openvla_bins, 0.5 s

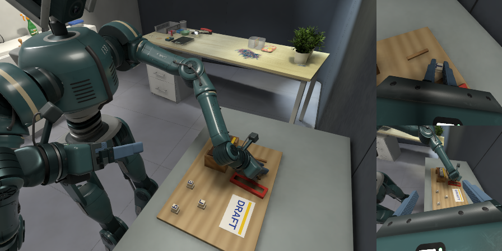R -150 47 489, 58 -10 81, 81 -5 -59, 110. L 265 153 820, 74 32 60, 36 56 -74, 17. Base. Camera 675, -4 -79 -61

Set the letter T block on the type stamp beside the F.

128 128 128 128 128 128 255 126 107 114 128 133 133 0 128 128 128
